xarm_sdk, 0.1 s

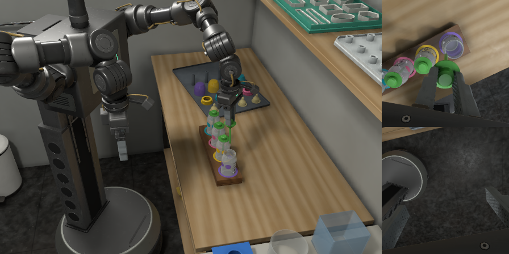R 394 -362 1179, 0 0 -100, 53 -85 0, 110. L 612 16 1054, 8 -4 -100, -16 -99 3, 22. Base. Camera 854 -1061 1855, -27 75 -61, 94 35 1
right.set_servo_cartesian([393.8, -361.8, 1179.3, -179.9, -0.3, 32.3])
right.set_gripper_position(850)
left.set_servo_cartesian([611.6, 15.6, 1054.3, 178.4, -4.9, -9.1])
left.set_gripper_position(169)
base.move(0.0, 0.0, 0.0)

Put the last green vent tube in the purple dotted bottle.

right.set_servo_cartesian([393.7, -361.3, 1179.5, -179.8, -0.3, 32.3])
left.set_servo_cartesian([616.8, -4.9, 1040.9, 178.4, -5.1, -9.1])
left.set_gripper_position(133)
